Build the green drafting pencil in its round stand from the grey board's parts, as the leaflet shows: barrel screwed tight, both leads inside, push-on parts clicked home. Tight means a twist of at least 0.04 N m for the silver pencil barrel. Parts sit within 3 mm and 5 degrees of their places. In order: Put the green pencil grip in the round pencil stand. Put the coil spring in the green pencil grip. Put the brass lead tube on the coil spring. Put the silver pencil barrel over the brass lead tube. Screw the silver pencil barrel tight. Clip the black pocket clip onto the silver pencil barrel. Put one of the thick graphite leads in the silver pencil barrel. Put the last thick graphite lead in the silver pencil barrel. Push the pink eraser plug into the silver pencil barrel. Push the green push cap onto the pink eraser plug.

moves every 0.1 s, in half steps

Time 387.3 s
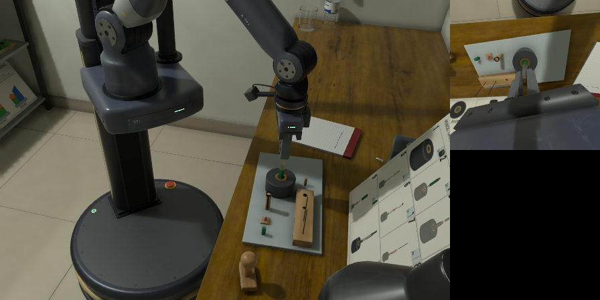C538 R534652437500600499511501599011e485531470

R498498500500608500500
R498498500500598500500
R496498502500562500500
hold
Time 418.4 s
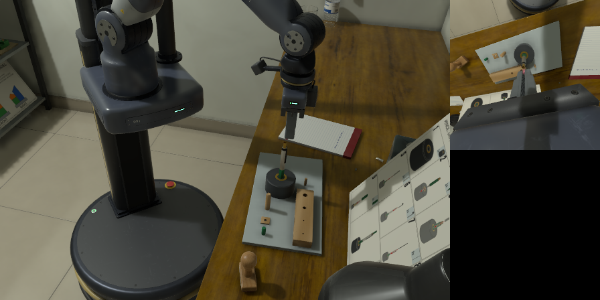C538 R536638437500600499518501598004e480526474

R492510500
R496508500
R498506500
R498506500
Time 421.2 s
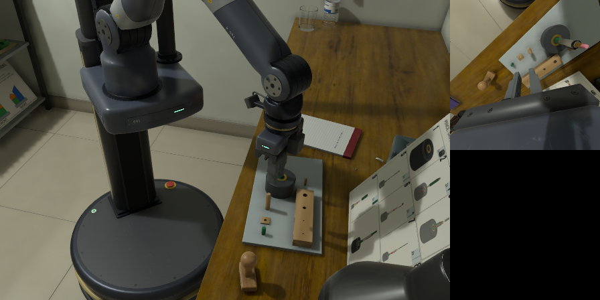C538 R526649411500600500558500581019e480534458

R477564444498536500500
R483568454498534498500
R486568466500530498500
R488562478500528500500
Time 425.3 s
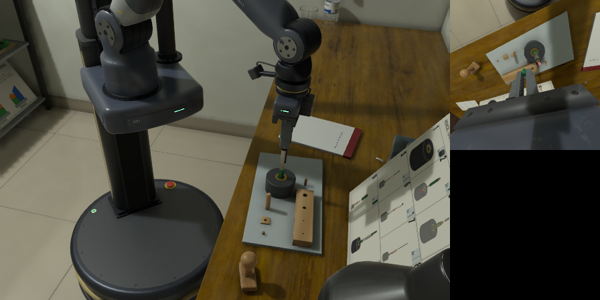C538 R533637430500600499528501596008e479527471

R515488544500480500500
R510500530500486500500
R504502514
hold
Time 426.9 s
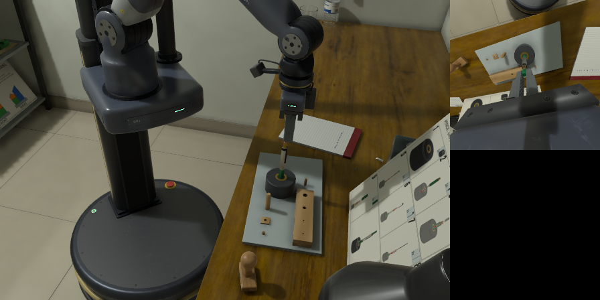C538 R535640437500600499518501598008e481527473

R496512500
R496512500
R498512500
R500512500
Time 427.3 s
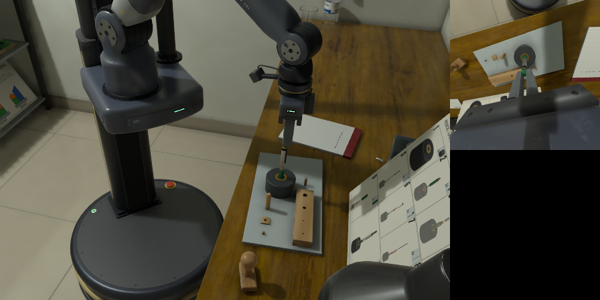C538 R535643437500600499518501598008e482528472

R498510502
R498514502
R498516500
hold
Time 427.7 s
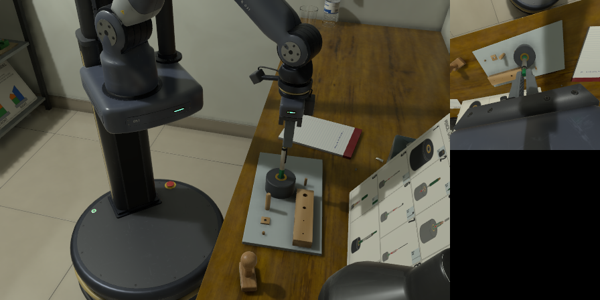C538 R535643437500600499518501598008e482528472

hold
R496508502
R496502502500500500511
R498500500
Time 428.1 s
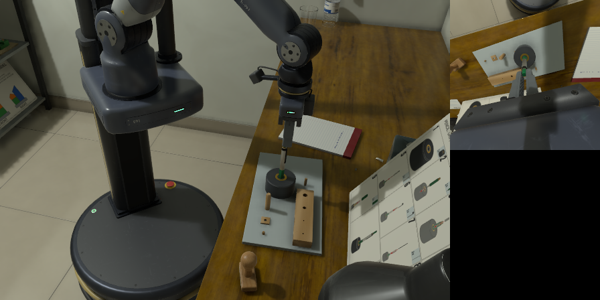C538 R535643437500600499518501598009e482528472

hold
hold
R498496502500500498511
R498484502
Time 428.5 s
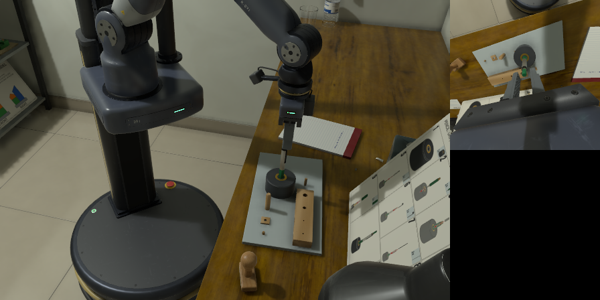C538 R535643437500600499518501598028e482528472

R498468500
R498448500
R498436500
R498430500
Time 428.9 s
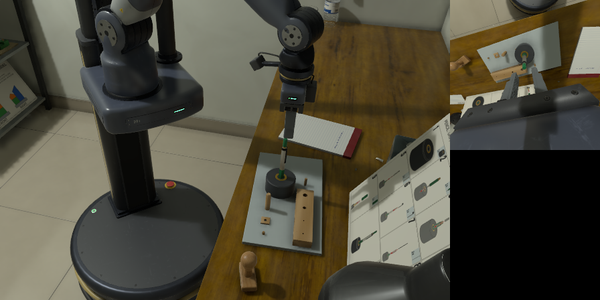C538 R535633437501600499518501598030e478524475

R496434500
R498446500
R498464502
R498480502
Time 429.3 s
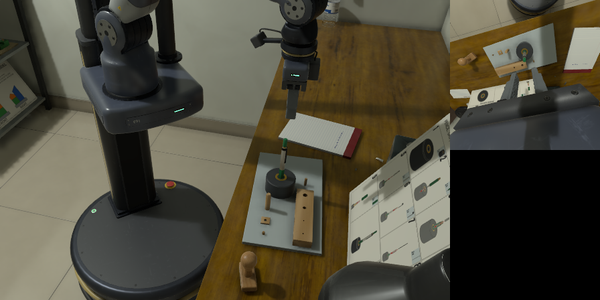C538 R535622437501600499518501598030e473521478

hold
hold
hold
hold
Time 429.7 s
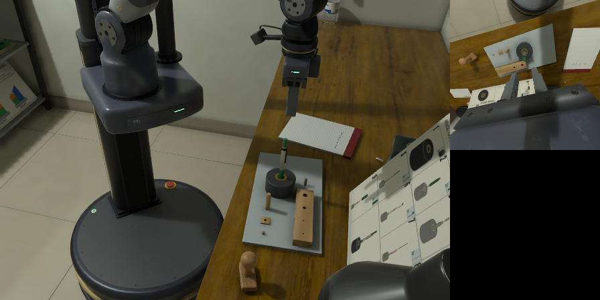C538 R535621437501600499518501598030e473521478

hold
hold
hold
hold
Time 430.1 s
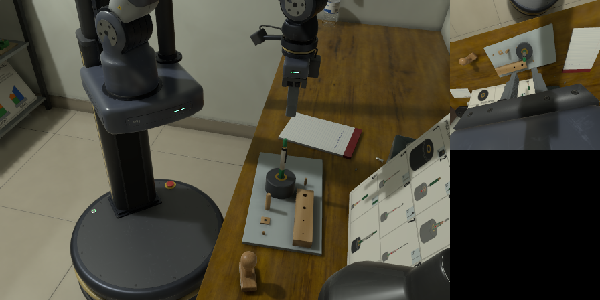C538 R535621437501600499518501598030e473521478

done
